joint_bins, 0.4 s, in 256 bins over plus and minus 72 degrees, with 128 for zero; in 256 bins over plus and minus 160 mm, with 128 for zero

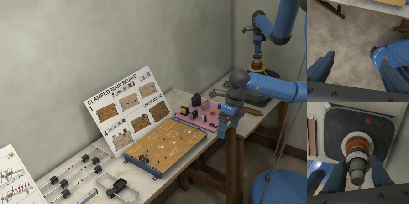R joints 73 13 84 0 -98 116, 208 -634 284, 0 0 -100, -16 -99 0, 48. L joints 17 -14 129 0 -103 135, 362 304 365, 19 5 -98, -46 -88 -14, 94. Torso joints 801. Base. Camera 321 1402 1174, 25 -82 -51, -97 -21 -12

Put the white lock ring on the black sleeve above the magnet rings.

128 128 128 128 128 193 104 128 128 128 128 128 128 255 128 128 128 128
